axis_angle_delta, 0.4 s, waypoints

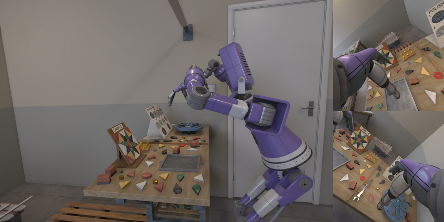R 324 -371 402, 0 0 -100, 100 0 0, 96, tips 15 -12 123, 21 106 124, 4 106 125, -13 107 122. L 478 -79 343, 0 0 -100, -100 0 0, 96, tips 15 12 123, 21 -106 124, 4 -106 125, -13 -107 122. Base. Camera 432 1156 480, 10 -98 -15, -99 -10 -5

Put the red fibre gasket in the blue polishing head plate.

right position: 0.0 0.0 0.0
left position: 0.0 0.0 0.0
base: 0.1 -2.7 1.2
